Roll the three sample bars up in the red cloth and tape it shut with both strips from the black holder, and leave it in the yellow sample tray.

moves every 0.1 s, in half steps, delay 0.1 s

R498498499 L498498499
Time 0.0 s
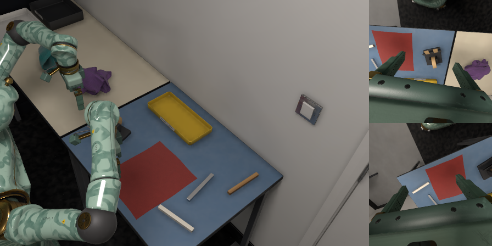C547 R456743429500600499449501586110e462708359 L418739498500600501448500585110e364704542

R498492499 L498492499
R497480497e492480498 L497480497e490476493
R497464497501500498500e487464496 L495464496501500498500e483456486
R495448496e482452496 L495448496e482444484
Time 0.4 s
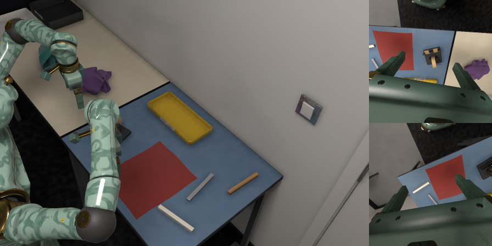C547 R456740429500600499449501586110e461707359 L418737497500600501448500585110e364702542

R494446498e484450497 L494446498e485446482
R500454500e484452497 L500454500e488450486
R502460501e486454498 L500460500e490454486
R500460500e486456498 L500462500e489454488
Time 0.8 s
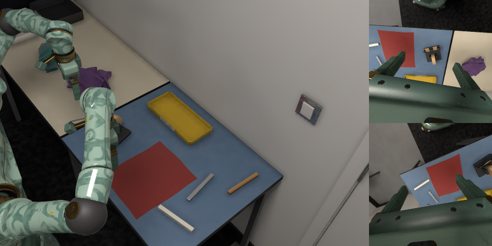C547 R455729429500600499449501586110e457696359 L417726497501600501448500585110e360691538

R498460499e488456498 L500460500e491456489
R500460500e488454498 L500458500e492454487
R502462501e488454498 L502460501e492454487
R502472501e490460499 L502472501e494460492
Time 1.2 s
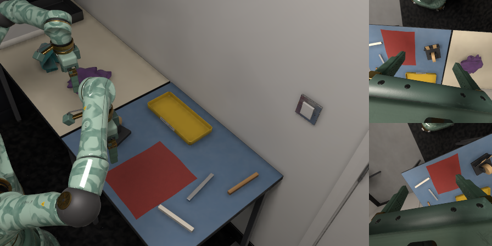C547 R455721429500600499449501586110e455686358 L417717497501600501448500585110e358681536

R502486501e496476499 L502488501499500502500e497476495
L502498501
R502500501499500502500
hold
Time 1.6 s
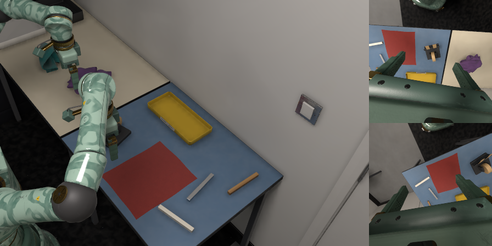C547 R456718429500600499449501586110e453681358 L418715497500600501448499585110e357675534

hold
hold
L498498499 B501499500
B503497501
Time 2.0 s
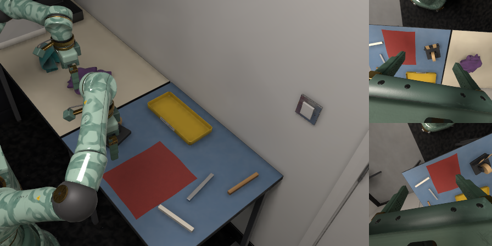C547 R456718429500600499449501586110e454681359 L418715497500600501448499585110e357675534

B506494503
B509492504
B512489505
R500500500 B515487506
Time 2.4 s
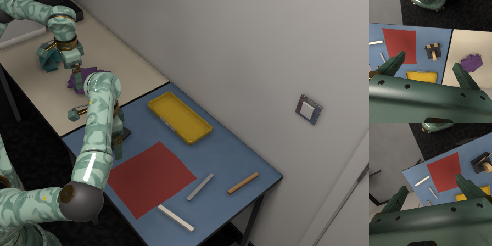C547 R459718429500600499448501586110e457681359 L421715497500600501447499585110e360675534

B518485508
B520483508
B521481509
B523479510
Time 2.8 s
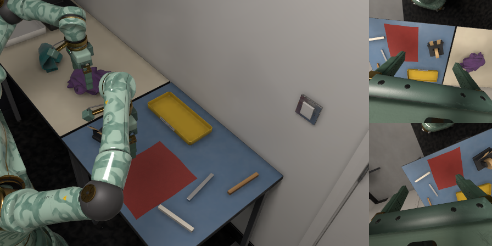C547 R469718431500600499446501584110e468681360 L429715498500600501446500584110e367675533

B524478510
B525477510
B526477511
B527477511
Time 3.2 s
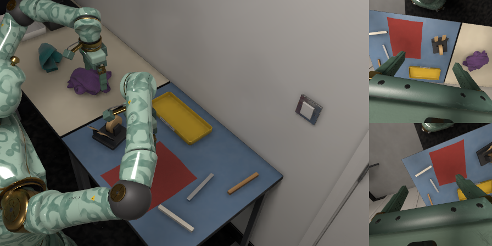C547 R482718432500600499444501583110e482681361 L440715497500600501443499582110e377675531

B527477511
B526477511
B525477511
B524478510
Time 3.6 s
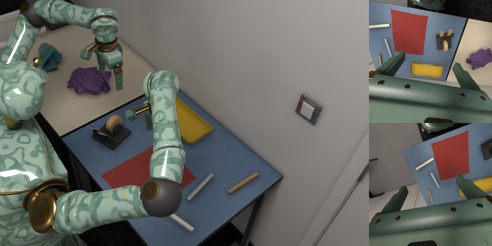C547 R497718434500600499441501581110e499681363 L452715498500600501440499580110e387675529

B524479510
B522481509
B520482508
B517484507
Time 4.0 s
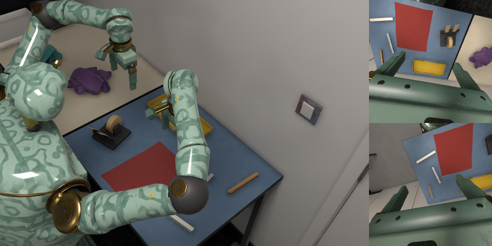C547 R509718436500600499439501579110e514681365 L463715499500600501438499579110e397675528

B515486507
B513489506
B510491504
B507493503
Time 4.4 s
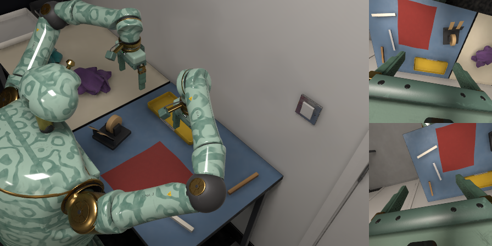C547 R517718437500600499437501578110e523681367 L469715499500600501437499577110e404675527

B504496502
hold
hold
hold
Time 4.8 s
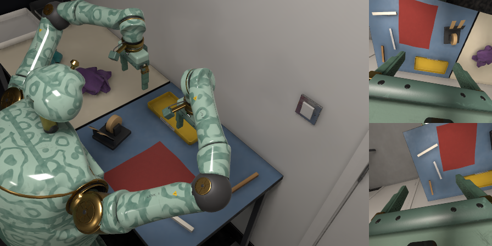C547 R519718438500600499437501578110e526681367 L471715499500600501436499577110e406675527

hold
hold
hold
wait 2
L501500496498500499500
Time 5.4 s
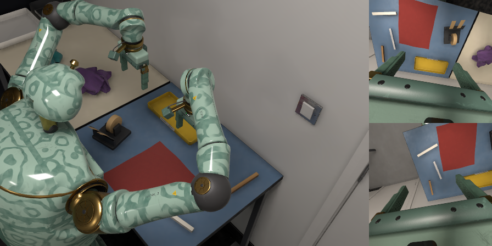C547 R518718438500600499437501578110e526681367 L471715500500600501436499577110e406675527

L502502492496500499500
L504504487490500497500e499502502
L507506479487498496500e497504503
L509506471481496494500e500508506
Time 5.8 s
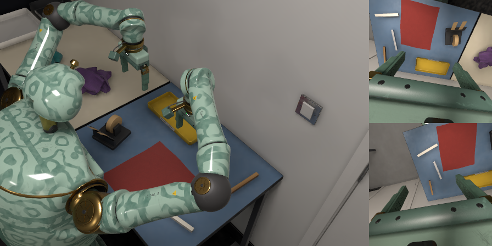C547 R518718438500600499437501578110e526681367 L472716498501600497436503577110e406676527

L512506462477496493500e501512509
L515504454471494493500e497512510
L517502447464492493500e497514510
L519496439459488491500e496516511
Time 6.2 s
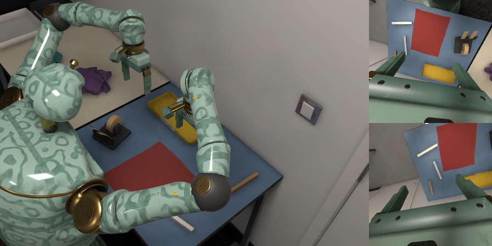C547 R518718438500600499437501578110e526681367 L474717490506598481434518573110e406678529

L522488431452484491500e496518513
L523476428446478493500e497522516
L528464427438474497500e497524516
L533452429432468501500e497526516
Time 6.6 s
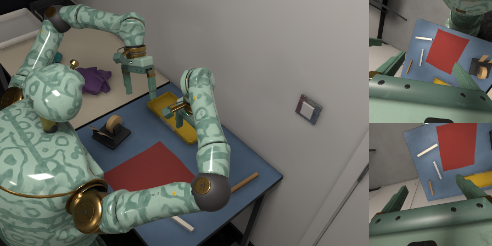C547 R518718438500600499437501578110e526681367 L479715477515586451429543555110e405681531

L537440436427464506500e495528517
L542426448421458510500e490528518
L548416467417452517500e490530518
L556412489412450525500e490532518
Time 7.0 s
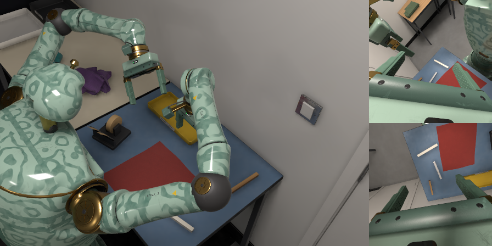C547 R518718438500600499437501578110e526681367 L487703463529553421418557508110e405686534

L563414514410448532500e493532517
L569424541406444539500e490536518
L574440565404442545500e486532517
L574464589404444551500
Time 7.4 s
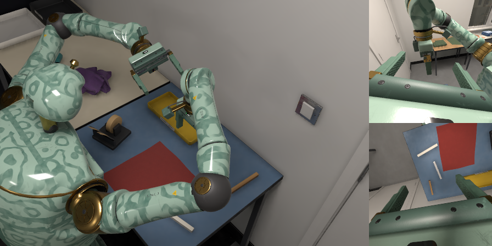C547 R518718438500600499437501578110e526681367 L500686465555508417418522448110e403692538

L571494607404444558500
L563528619405444562500
L551558621408444565500
L536588617411444568500e486532512
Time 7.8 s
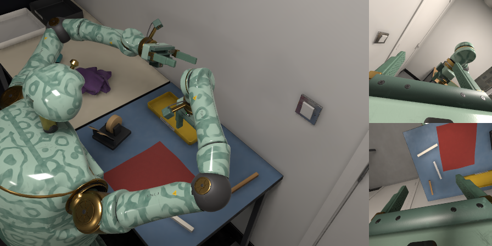C547 R518718438500600499437501578110e526681367 L515684486585490449451448430110e401699540

L517616606415446569500e488540513
L496638591421448571500e486532510
L474646574427450571500e487528508
L454646551433454571500e487522506
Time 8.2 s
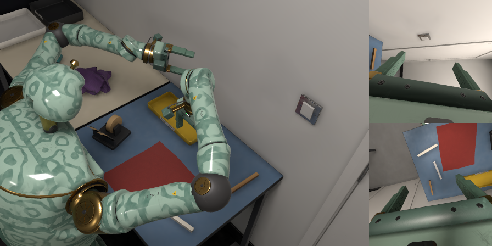C547 R518718438500600499437501578110e526681367 L519707509597516485511405471110e398705543

L437644532440458571500e490522505
L423636517448462570500e488518505
L413624504455466568500e491516503
L408606492460470565500e491514503
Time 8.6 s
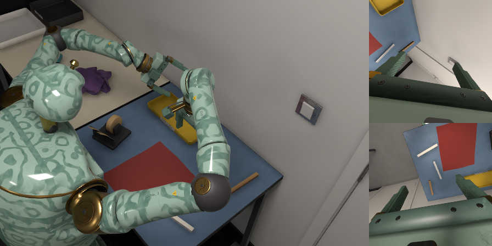C547 R518718438500600499437501578110e526681367 L507737517581559497558422523110e395710544

L406590485466474561500e491516503
L409574482474478555500e491516503
L414558481478484550500e493514502
L422544481482488545500e497514501
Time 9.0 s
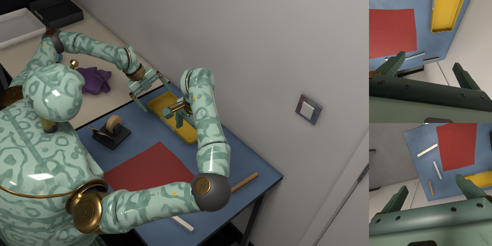C547 R518718438500600499437501578110e526681367 L488757515550586492576461552110e393714545

L430534482485490539500e497510501
L440526485488492532500e496508501
L452518487491496527500e493504502
L463512490494498519500e500502500
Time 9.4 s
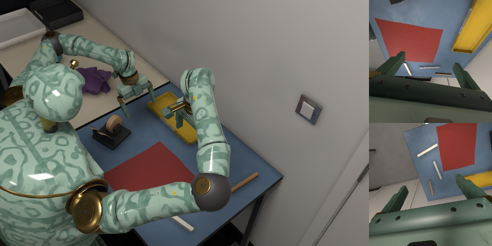C547 R518718438500600499437501578110e526681367 L473765511525595484578490562110e391717545

L475508492496498513500e500502500
L487504496498498508500
hold
hold
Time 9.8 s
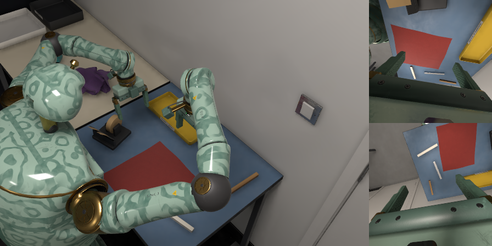C547 R518718438500600499437501578110e526681367 L467767510515597481577500563110e391717545

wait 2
R497500501
R496502505503502503500
R494506511504506508500e502504501
R491508516507508511500e501502503
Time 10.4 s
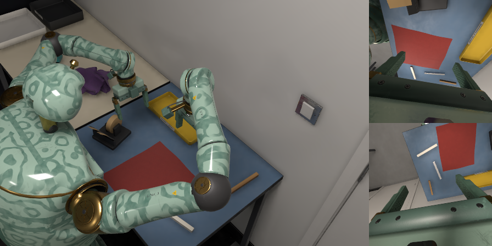C547 R518718438499600500437500578110e527681367 L467767510515597481577500563110e391717545

R487510521508510513500e502504501
R483512526512514516500e504508499
R481514534514518521500e506512500
R476512541517522526500e508514501
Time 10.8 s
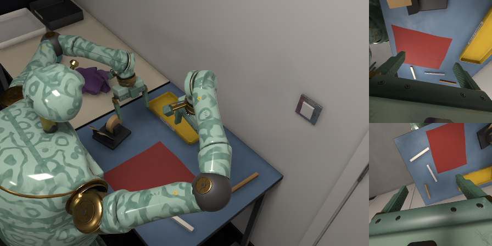C547 R516721443490599506444490582110e527682368 L467767510515597481577500563110e391717545

R473508546517526533500e508514501
R470504554519532540500e508514502
R470500562520540544500e508516501
R470492568518546550500e508518501
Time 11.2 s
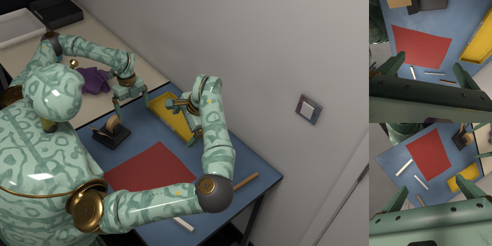C547 R510723452470593521465469588110e529685368 L467767510515597481577500563110e391717545

R477482572517552558500e510520503
R486474577517558564500e510522501
R501466582513566571500e511524499
R519460584510570579500e511526499
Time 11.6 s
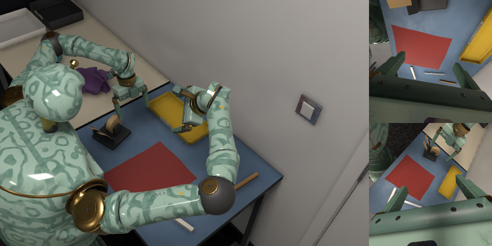C547 R505720468449573546515454588110e530689369 L467767510515597481577500563110e391717545

R542458585508576587500e511528499
R569462581504580592500e509526497
R595468570502582597500e509524499
R622482560501586601500
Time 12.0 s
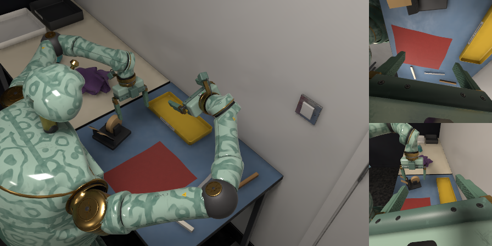C547 R513712486450538578578481560110e532694370 L467767510515597481577500563110e391717545

R643500546499588607500
R649510533499586615500
R639508524502582625500
R619510515507576630500
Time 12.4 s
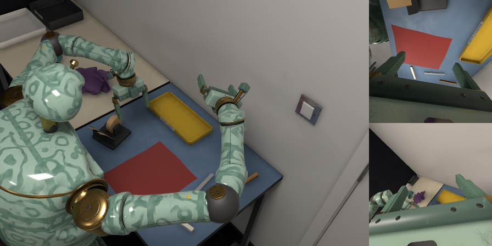C547 R541711497487513598586551504110e534699370 L467767510515597481577500563110e391717545

R606524504509572629500
R594538496512568626500
R579548490514566620500
R562556482513566616500e502508521
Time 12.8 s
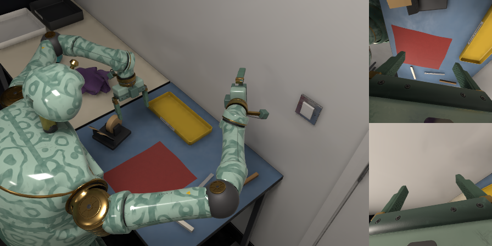C547 R564715499527516595504598483110e535701374 L467767510515597481577500563110e391717545

R549564472511568609500e500502521
R544576460510570600500e501508517
R541588444505572590500e504518514
R530592434498570579500e504526506
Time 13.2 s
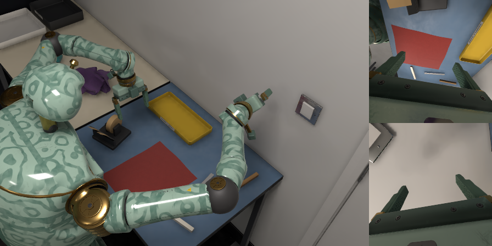C547 R576729493548540578428569509110e535702378 L467767510515597481577500563110e391717545

R516588431494566572500e504522508
R500578433493560563500e503518505
R489572436491556556500e503520505
R483562440491550549500e503516505
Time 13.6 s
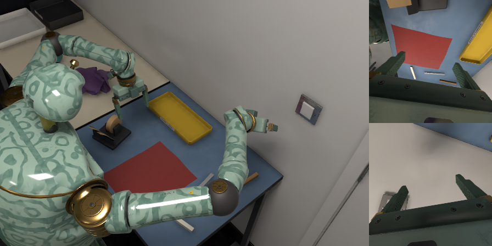C547 R580748480550569552415526547110e536707379 L467767510515597481577500563110e391717545

R479552447489542543500e502514507
R477542453488536536500e501514503
R477536459489528528500e502518501
R482530463491522522500e503514503
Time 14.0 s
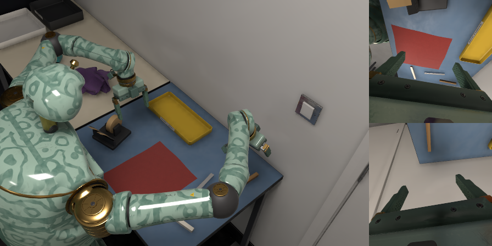C547 R577760468538587532430504571110e536711380 L467767510515597481577500563110e391717545

R486524470490516518500e500512500
R490516478492510512500e500510500
R492510487496506507500
hold
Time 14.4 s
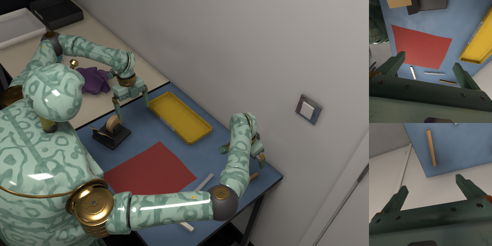C547 R574766462529593522439500579110e537714379 L467767510515597481577500563110e391717545

R499500497
R501498498500500500500
hold
hold
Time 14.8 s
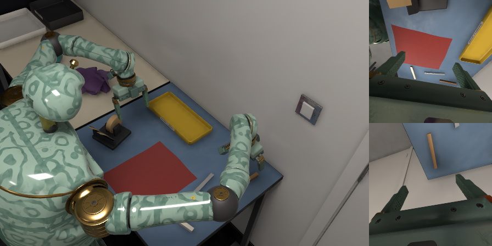C547 R573766461528594521440500580110e537714379 L467767510515597481577500563110e391717545

hold
R498498499
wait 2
R498500499500500500494 L498500499500500500482
R498510499 L498512499
R498524499500500500482 L499528497500500500460
R500548500 L499552497500500500460
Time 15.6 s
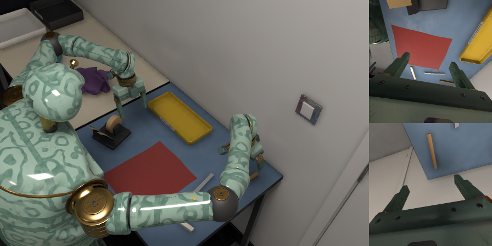C547 R573767461528594521440500580104e537714379 L467768510515597481577500563092e391717545

R501570498500500500480 L500566500500500500467
R501584498 L500558500
R498588499500500500482 L500540500
R498584499 L498520499
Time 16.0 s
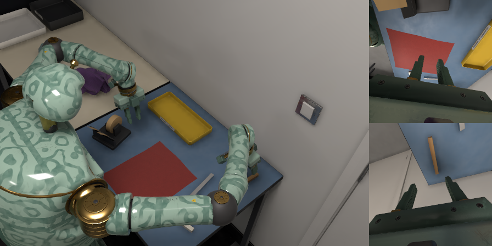C547 R573781461527594520440500580066e537721380 L467780509515597481578500563030e391724545

R498578499500500500494
R498558499
R499536497
R498516499
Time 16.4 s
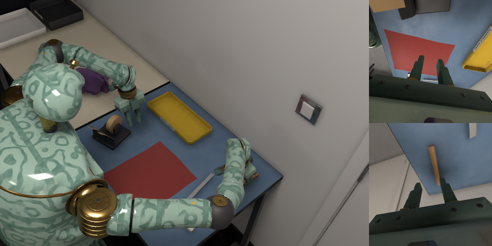C547 R573797461527594520440500580042e536729382 L467782509515597481578500563030e391725545

hold
R500498500
hold
R502500501
R504508506
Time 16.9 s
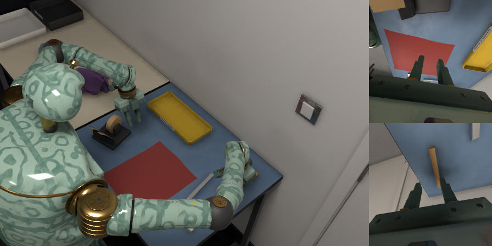C547 R573799461527594520440500580042e536731382 L467782509515597481578500563030e391725545

R508522515
R516544530
R521562540500498500500
R519564538
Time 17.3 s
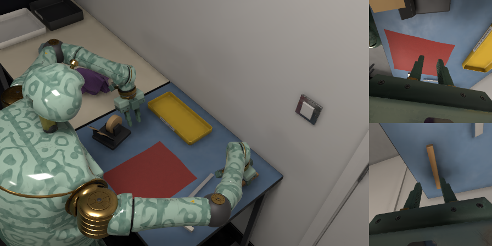C547 R575805464527594520440500580042e535734387 L467782509515597481578500563030e391725545

R514560528
R508546515
R503534505
R500518500
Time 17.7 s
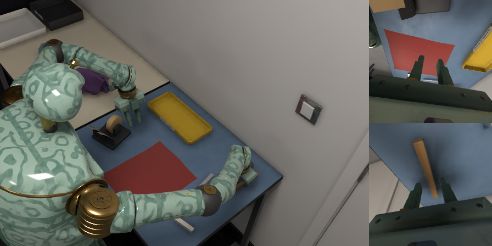C547 R578817471526594520440500580042e530742399 L467782510515597481578500563030e391725545

R500506500
R500500500501500498500
hold
hold
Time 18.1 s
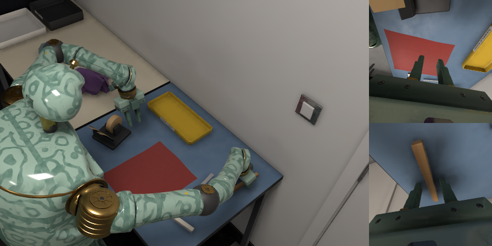C547 R578820471527594521440500580042e529743399 L467782509515597481578500563030e391725545

R498498499500500500460
R498498499500500500460
R500498500500500500460
hold
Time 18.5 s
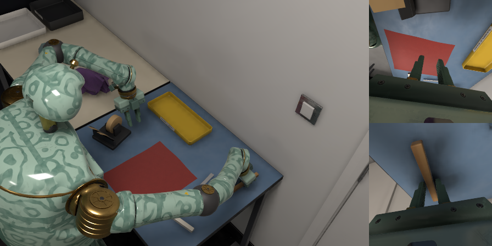C547 R578820471527594521440500580015e529743399 L467782509515597481578500563030e391725545

hold
hold
R499482497e509484492
R496466499500498500500e513474485
